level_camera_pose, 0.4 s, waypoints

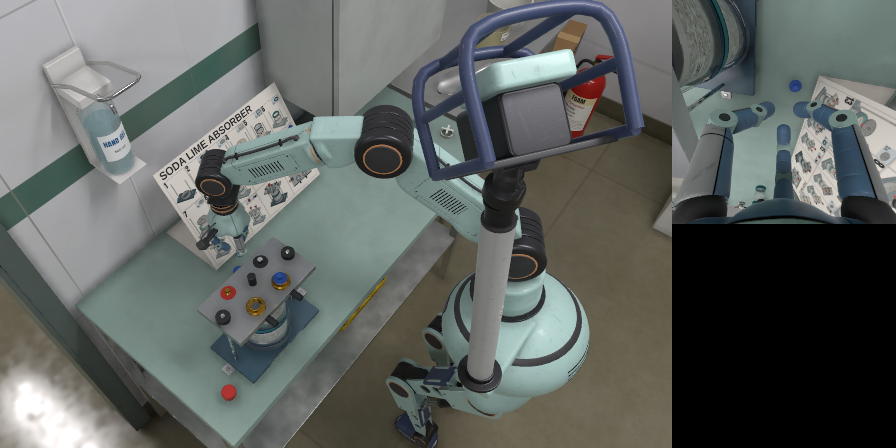R -231 1125 769, 1 100 -1, -52 1 86, 25, tips 0 -21 147, 18 11 146, -18 10 147. Base. Camera 1283, 0 80 60, 100 0 0
R442781442501600499448501586025t500500500i500500500m500500500 B500500500

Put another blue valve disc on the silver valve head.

R440811449500600500428500570025t500499500
